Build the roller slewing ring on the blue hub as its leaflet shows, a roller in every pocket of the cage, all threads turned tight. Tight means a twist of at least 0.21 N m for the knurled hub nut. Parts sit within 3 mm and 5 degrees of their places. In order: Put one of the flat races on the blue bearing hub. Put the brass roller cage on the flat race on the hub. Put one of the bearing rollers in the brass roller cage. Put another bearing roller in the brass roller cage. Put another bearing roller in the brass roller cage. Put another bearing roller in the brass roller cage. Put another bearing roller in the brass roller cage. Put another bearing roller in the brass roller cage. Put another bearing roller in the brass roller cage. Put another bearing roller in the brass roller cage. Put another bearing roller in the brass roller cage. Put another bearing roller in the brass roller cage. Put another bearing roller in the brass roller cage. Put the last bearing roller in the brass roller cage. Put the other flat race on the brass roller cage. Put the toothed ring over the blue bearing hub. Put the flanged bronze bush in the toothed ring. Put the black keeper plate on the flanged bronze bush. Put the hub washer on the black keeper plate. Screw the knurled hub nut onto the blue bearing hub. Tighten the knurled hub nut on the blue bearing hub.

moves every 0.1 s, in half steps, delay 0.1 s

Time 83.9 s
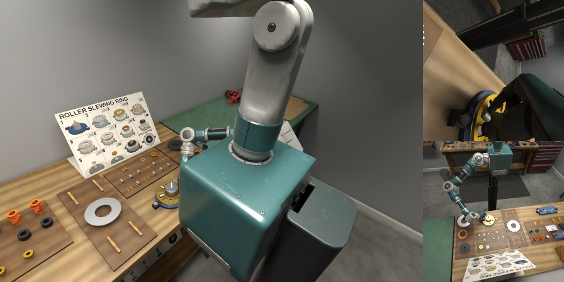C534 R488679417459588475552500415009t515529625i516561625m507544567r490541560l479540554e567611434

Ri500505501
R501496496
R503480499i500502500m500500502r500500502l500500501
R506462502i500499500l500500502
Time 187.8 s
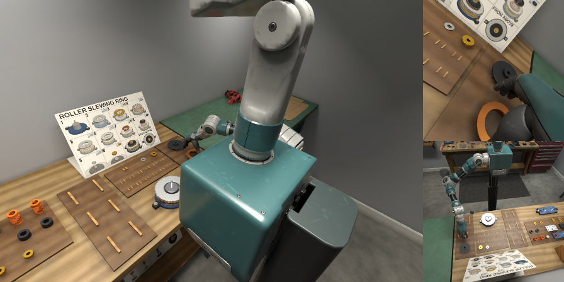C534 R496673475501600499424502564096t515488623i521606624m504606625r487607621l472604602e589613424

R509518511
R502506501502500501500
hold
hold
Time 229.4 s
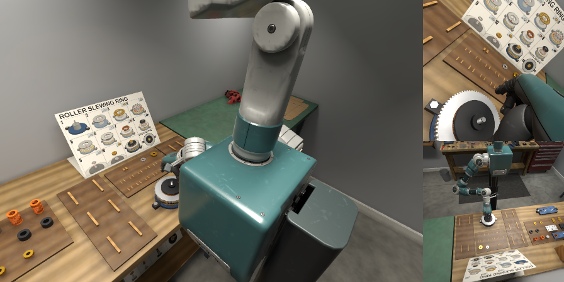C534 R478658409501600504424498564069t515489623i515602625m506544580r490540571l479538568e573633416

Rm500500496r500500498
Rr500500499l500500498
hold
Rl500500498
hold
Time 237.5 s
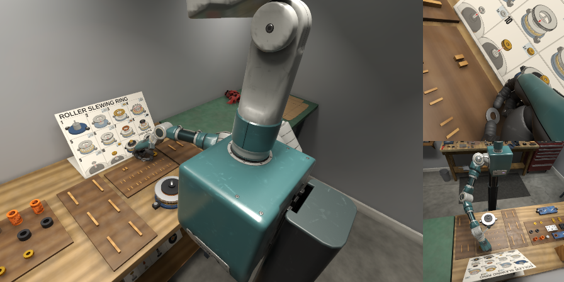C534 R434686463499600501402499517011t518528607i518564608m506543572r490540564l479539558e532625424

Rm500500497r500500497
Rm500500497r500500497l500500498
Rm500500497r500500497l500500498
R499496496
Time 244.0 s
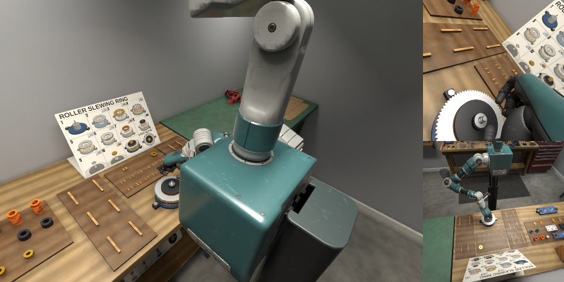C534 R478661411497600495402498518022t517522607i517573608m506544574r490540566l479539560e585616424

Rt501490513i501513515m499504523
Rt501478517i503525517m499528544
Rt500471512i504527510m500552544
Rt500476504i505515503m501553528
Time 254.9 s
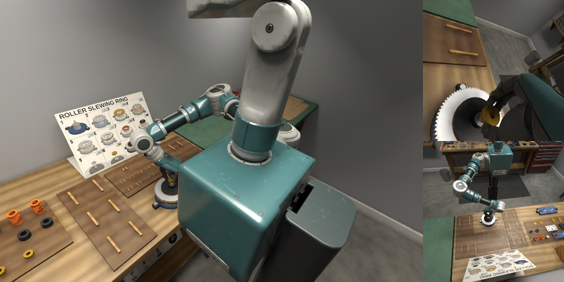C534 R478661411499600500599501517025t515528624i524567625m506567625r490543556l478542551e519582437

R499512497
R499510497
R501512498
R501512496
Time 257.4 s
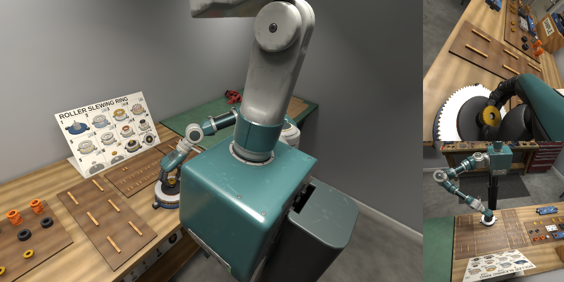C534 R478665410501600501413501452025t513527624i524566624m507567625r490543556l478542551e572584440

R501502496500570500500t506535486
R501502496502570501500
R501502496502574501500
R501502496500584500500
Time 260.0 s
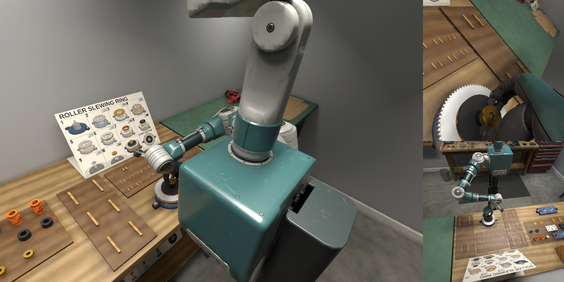C534 R478665410500600499538501593031t516524624i524570624m506569625r490543556l478542551e532603436

Rt499492500i500508501r500499504l500499502
Rt499495500i500506501r500498507l501498505
Ri500501500m501502500r500499506l501499503
R501500496502492501500i500499500r500499503l501498505
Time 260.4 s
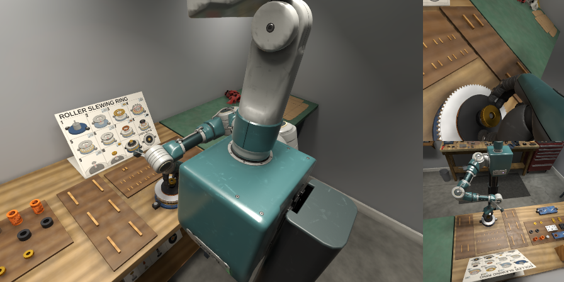C534 R478665410500600499538501593044t515517624i524577625m506576625r490541562l478540555e532603436

R499500496502472501500r500500502l500499504e508482509
R499498496502456501500r500500502
R499496496502448501500
R499496496502440501500r500500502l501500501
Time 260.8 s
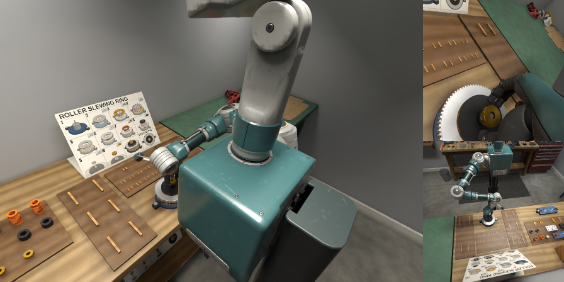C534 R478665410500600500512500599044t515517624i524576625m507576625r490541564l478539559e534599438

R499498496501422503500e548458520
R500500494501404503500
R502498494500396500500e588444520
R504498495500394500500
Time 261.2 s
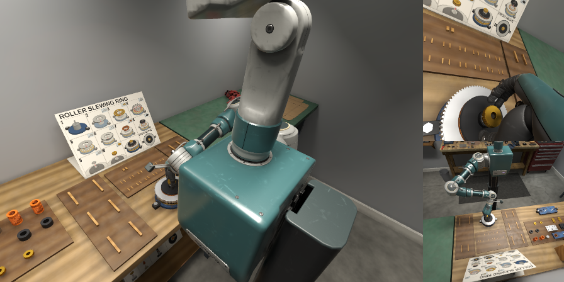C534 R478665410500600501451499587044t515517624i524576625m507576625r490541566l479539560e547590442

R501498496499394502500e603444506
R501500496499394502500
R501498498499396502500
R501498498499404502500e543444497
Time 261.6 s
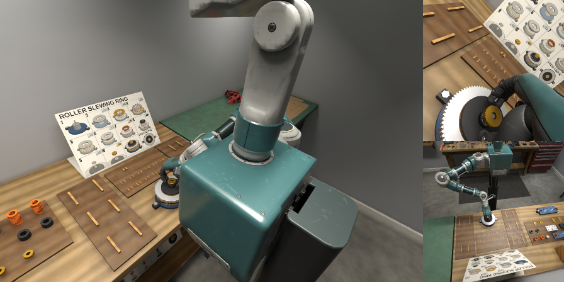C534 R478665409500600501404500529044t515517624i524576625m507576625r490541566l479539560e565580442

R501498498499422502500
R498498499497440501500
R499500497498448499500
R500498500500452500500e456440500
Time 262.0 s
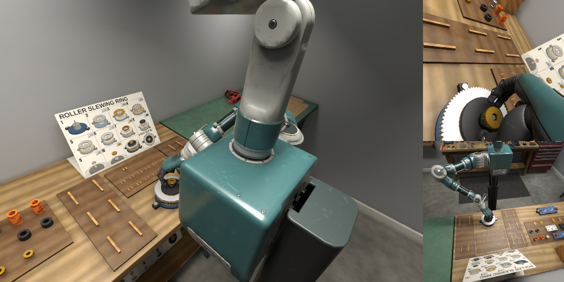C534 R479665410499600500402499481044t515517624i524576625m507576625r490541566l479539560e562568443

R500498500500462500500e471464499
R501500498500470500500e485486500
R501500498502472501500e487492500
R499500496502472501500e496506501
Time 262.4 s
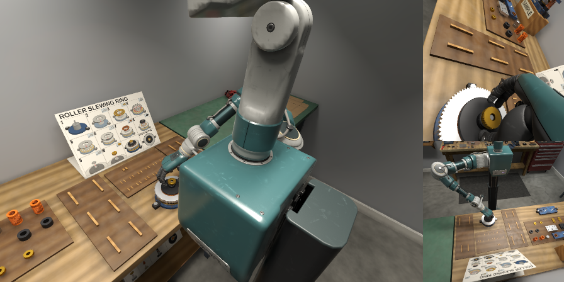C534 R479665410499600500409499458044t515517624i524576625m507576625r490541566l479539560e558563443

R499500496500472500500
R500500494500472500500
R502498494500470500500
R503498497500456500500e521558500
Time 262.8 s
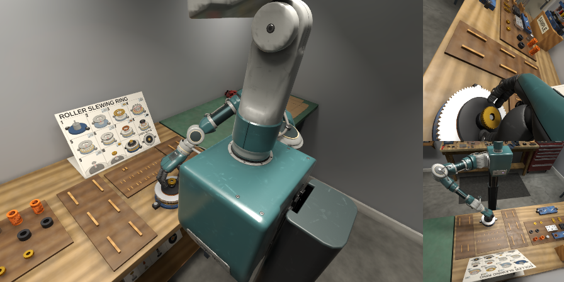C534 R479665410499600500419500441044t515517624i524576625m507576625r490541566l479539560e560568443

R503500499500434500500
R502500501500416500500
R497498497500404500500
R497498497500398500500e420516502
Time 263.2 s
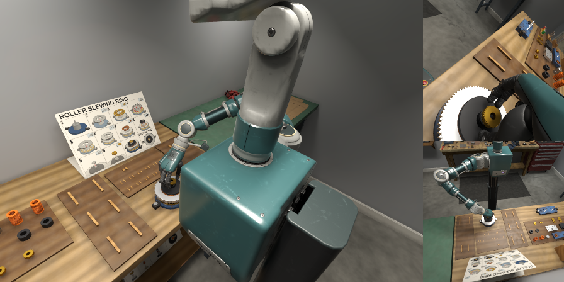C534 R479665411500600500462500407044t515517624i524576625m507576625r490541566l479539560e555578444

R499498497500394500500
R501500498500394500500e404508492
R501502498502394501500
R500500500502394501500e411494484
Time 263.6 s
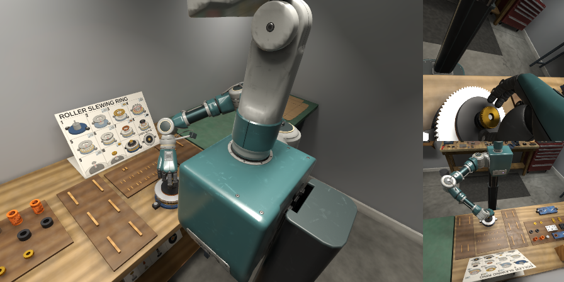C534 R478665411500600499536499407044t515517624i524576625m507576625r490541566l479539560e537580443

R500498500503394499500
R500498500503394499500
R498498499502394501500e431488478
R498500499502394501500
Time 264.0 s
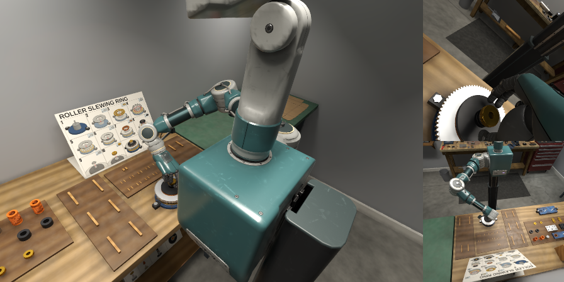C534 R478665411500600499590500457044t515517624i524576625m507576625r490541566l479539560e521578439

R499498497503396499500e449480477
R501498496501408498500
R501500496500446500500
R501502498500482500500
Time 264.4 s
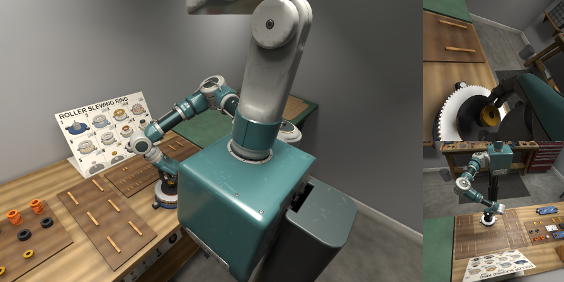C534 R478665411501600500599499517044t515517624i524576625m507576625r490541566l479539560e513575435

hold
hold
hold
Rt500501500i500499500m500499500
Rt500507500i500493500m500494500
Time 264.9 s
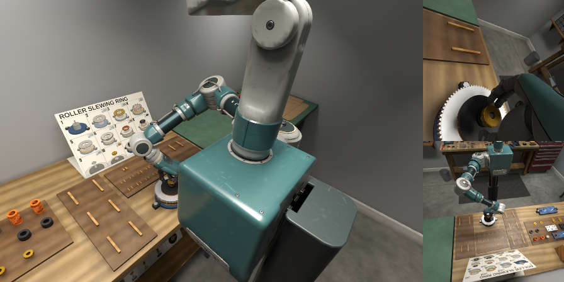C534 R478665411501600500599499517044t515518624i524576625m507576625r490541566l479539560e513575435

Rt500512500i500488500m500488500
Rt500511500i500488500m500488500
Rt500501500i499499500m500499500
Rt501510497i499496498m499496497r500500499l500500499
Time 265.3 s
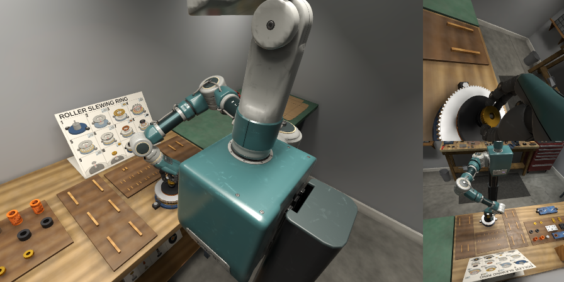C534 R478664411501600500599499517028t515525625i524567626m507569626r490541566l479539560e513575435

Rt502525491i498490496m499490495r500500497l500500497
R499500497502506501500t503532487i498484495m499484493
R501498496502540501500i498484495r500500497l501500497
R503498497500580500500t504531487i497481494m500481493r500500497l501501497e529512514
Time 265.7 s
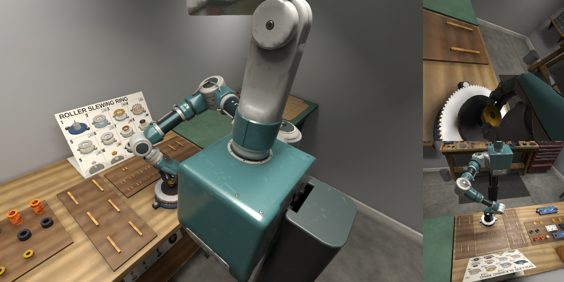C534 R478665411501600501600499506025t515529623i524567625m506569625r490541563l479539557e514576436

R503500497500602500500
R504500495500606500500t503531487r500500497l500500498e552512521
R502500494499604502500m499482493r500501497l500500498
R502500494499604502500
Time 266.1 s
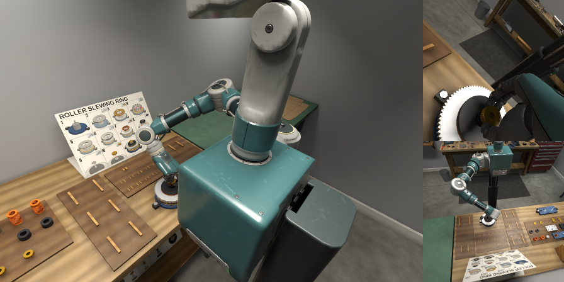C534 R478665411501600500578500438025t516528624i524567625m507568625r490541559l479540554e525578440

R502500494500604500500e582512520
R502500494500604500500t503533486i498483494r499501498l500501498e585502517
R501500492500604500500
R500500494500606500500e594498509
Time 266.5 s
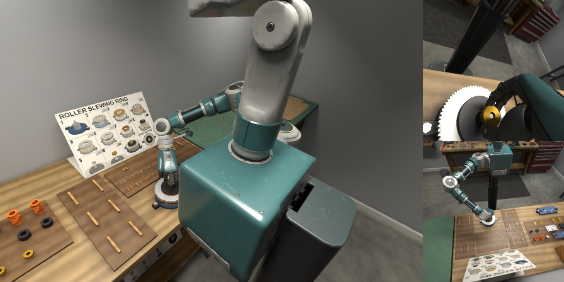C534 R479665411500600500515500401024t516527624i525566625m506567625r490542557l478541552e542580443

R502500494500606500500
R502500494500602500500e590488500
R500500494499596502500
R500500494502590501500e554474496
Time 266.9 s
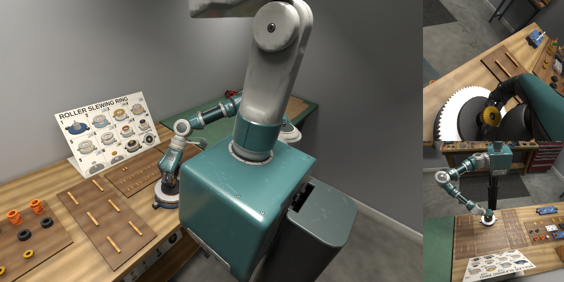C534 R479665411500600500445500417024t515527624i525565625m506567625r490542556l478541551e560577443

R500500494502576501500
R498500493499560502500
R500500494499550502500e513484498
R500500494500544500500e524510497
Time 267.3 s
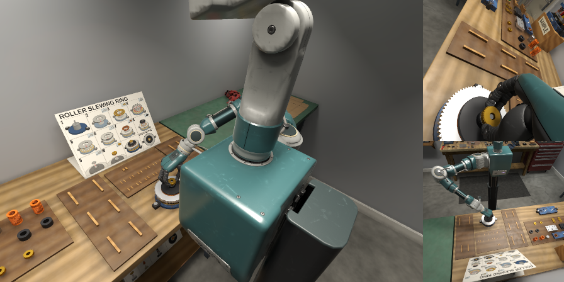C534 R479665410499600500413499451024t515527624i525565625m506567625r490542556l478541551e565572443

R499502491500544500500
R501500492501552498500i497486496m499484494r500501499l500501500
R500500494503562499500e540560488
R499500496503568499500
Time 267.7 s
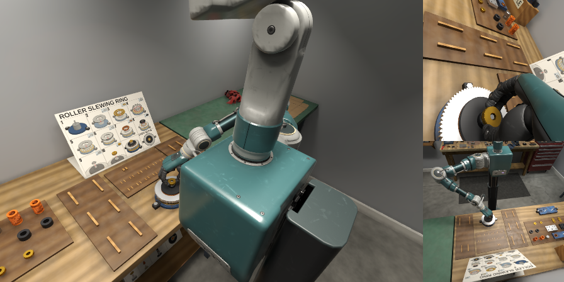C534 R479665410500600499401500486024t513527624i524565625m506568625r490543556l478542551e572580441

R499502496502580501500
R499502496502592501500
R499500497503600499500t507533486i498484494m500482492e452554499
R497500497503604499500
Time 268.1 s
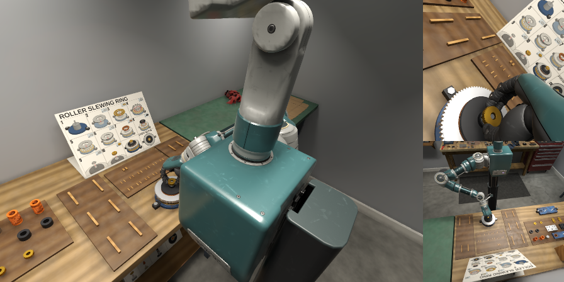C534 R478665410499600499411499546024t513528623i524566625m506568625r490543556l478542551e569592440

R497500497503606499500e408560498
R499500497503606499500
R499500497503606499500
R498500499501606498500e410562473
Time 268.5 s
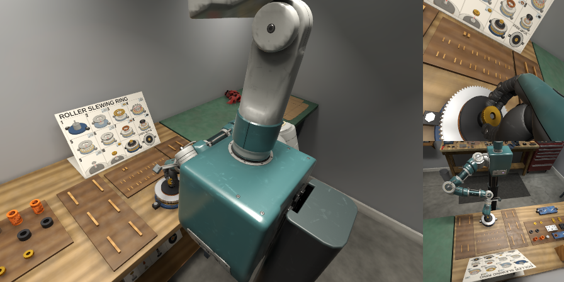C534 R478665410498600500467499594024t514528624i525565625m506568625r490543556l478542551e550605438

R499500497501606496500e405526482
R499500497501602496500e394466497
R501498498501576496500e417446505
R501498498501538496500
